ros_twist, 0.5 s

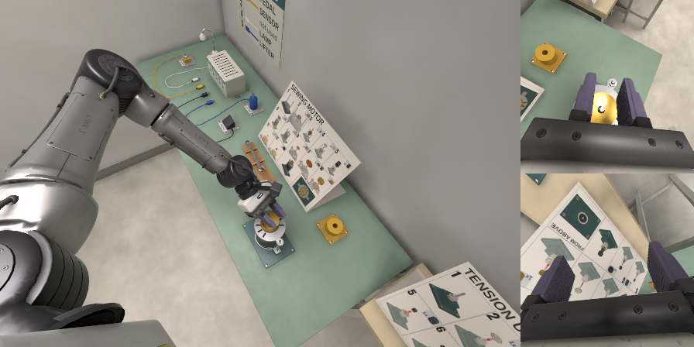R 326 -512 1108, 18 1 -98, -71 69 -13, 94. L 389 171 1081, 7 -82 -57, -100 -8 0, 29. Base. Head 45 61. Camera 206 46 1731, 34 34 -88, 71 -71 0

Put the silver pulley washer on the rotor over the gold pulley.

right_twist: {linear: {x: 0.000, y: 0.000, z: 0.000}, angular: {x: 0.00, y: 0.00, z: 0.00}}
right_gripper: {position: 0.094}
left_twist: {linear: {x: 0.001, y: -0.003, z: 0.000}, angular: {x: 0.00, y: 0.00, z: 0.00}}
left_gripper: {position: 0.029}
cmd_vel: {linear: {x: 0.000, y: 0.000}, angular: {z: 0.000}}
head: {pan: 0.00, tilt: 0.00}
